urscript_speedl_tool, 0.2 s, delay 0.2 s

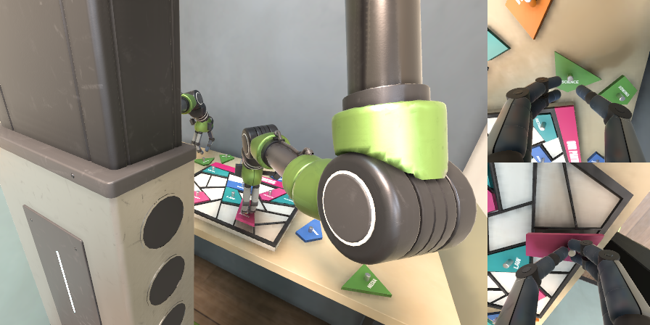R 44 397 594, -2 100 -2, 9 -1 -100, 0, tips 0 -9 145, 12 7 147, -12 9 147. L -151 399 1037, -1 100 0, 66 1 75, 21, tips 0 20 145, 12 -19 146, -12 -19 146. Base. Camera 1267, 3 40 92, 100 -8 0

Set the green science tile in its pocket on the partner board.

speedl(in_tool([0.001, 0.003, 0.006, 0.00, 0.00, 0.00]), a=5) # right
rq_move(255) # right
set_thumb([0.000, 0.000, 0.000]) # right
set_index([0.000, 0.000, 0.000]) # right
set_middle([0.000, 0.000, 0.000]) # right
speedl(in_tool([-0.001, -0.004, 0.020, 0.00, 0.00, 0.00]), a=5) # left
rq_move(212) # left
set_thumb([0.000, 0.000, 0.000]) # left
set_index([0.000, 0.000, 0.000]) # left
set_middle([0.000, 0.000, 0.000]) # left
set_base([0.000, 0.000, 0.00])
